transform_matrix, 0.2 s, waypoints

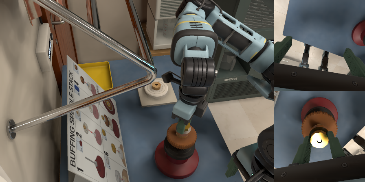R 429 -206 197, 0 0 -100, -80 -60 0, 35. L 428 57 276, 0 0 -100, 0 -100 0, 110. Base. Camera 730 188 828, -25 -65 -72, -94 34 2
right matrix: 0.599 -0.801 0.004 0.429 -0.800 -0.599 -0.004 -0.206 0.005 -0.001 -1.000 0.197; gripper: 0.035
left matrix: 1.000 0.000 0.001 0.428 0.000 -1.000 0.000 0.057 0.001 0.000 -1.000 0.276; gripper: 0.110
base: 0.000 0.000 0.000

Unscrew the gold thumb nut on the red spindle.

right matrix: 0.901 -0.433 -0.004 0.429 -0.433 -0.901 -0.002 -0.206 -0.002 0.003 -1.000 0.197; gripper: 0.000
left matrix: 1.000 0.000 0.000 0.428 0.000 -1.000 0.000 0.057 0.000 0.000 -1.000 0.276
